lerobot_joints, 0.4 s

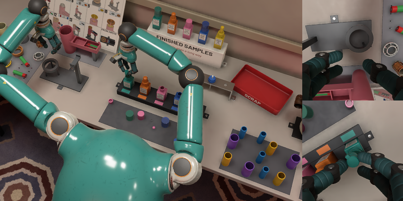R joints 145 22 -79 68 111 -95 17, 484 135 151, -1 2 -100, 48 88 2, 12, tips 0 -15 145, 12 15 146, -12 14 146. L joints 150 108 -96 93 -74 108 97, 456 482 182, 0 0 -100, 17 99 0, 28, tips 0 23 146, 12 -22 147, -12 -22 146. Torso joints 283. Base. Camera -477 -301 1520, 52 18 -84, 35 -94 2
{"right_j1.pos": 145.2, "right_j2.pos": 22.4, "right_j3.pos": -78.7, "right_j4.pos": 67.6, "right_j5.pos": 111.0, "right_j6.pos": -94.8, "right_j7.pos": 16.6, "right_grip.pos": 10, "right_thumb_x.pos": 0.0, "right_thumb_y.pos": -14.8, "right_thumb_z.pos": 145.0, "right_index_x.pos": 11.5, "right_index_y.pos": 14.9, "right_index_z.pos": 146.5, "right_middle_x.pos": -11.5, "right_middle_y.pos": 14.0, "right_middle_z.pos": 146.2, "left_j1.pos": 150.0, "left_j2.pos": 108.4, "left_j3.pos": -96.0, "left_j4.pos": 93.1, "left_j5.pos": -74.5, "left_j6.pos": 107.8, "left_j7.pos": 96.5, "left_grip.pos": 22, "left_thumb_x.pos": 0.0, "left_thumb_y.pos": 23.2, "left_thumb_z.pos": 146.0, "left_index_x.pos": 11.5, "left_index_y.pos": -22.2, "left_index_z.pos": 147.0, "left_middle_x.pos": -11.5, "left_middle_y.pos": -21.9, "left_middle_z.pos": 146.3, "t1.pos": 282.6, "forward.pos": 0.0, "left.pos": 0.0, "turn_left.pos": 0.0}

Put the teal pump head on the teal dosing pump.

{"right_j1.pos": 144.9, "right_j2.pos": 22.5, "right_j3.pos": -80.2, "right_j4.pos": 66.2, "right_j5.pos": 110.5, "right_j6.pos": -93.9, "right_j7.pos": 27.1, "right_grip.pos": 7, "right_thumb_x.pos": 0.0, "right_thumb_y.pos": -12.7, "right_thumb_z.pos": 144.4, "right_index_x.pos": 11.5, "right_index_y.pos": 11.3, "right_index_z.pos": 145.5, "right_middle_x.pos": -11.5, "right_middle_y.pos": 14.5, "right_middle_z.pos": 146.4, "left_j1.pos": 150.0, "left_j2.pos": 108.4, "left_j3.pos": -95.9, "left_j4.pos": 93.0, "left_j5.pos": -74.5, "left_j6.pos": 107.9, "left_j7.pos": 96.5, "left_grip.pos": 22, "left_thumb_x.pos": 0.0, "left_thumb_y.pos": 23.2, "left_thumb_z.pos": 145.9, "left_index_x.pos": 11.5, "left_index_y.pos": -21.8, "left_index_z.pos": 147.0, "left_middle_x.pos": -11.5, "left_middle_y.pos": -22.0, "left_middle_z.pos": 146.2, "t1.pos": 282.6, "forward.pos": -0.1, "left.pos": -0.1, "turn_left.pos": 0.0}
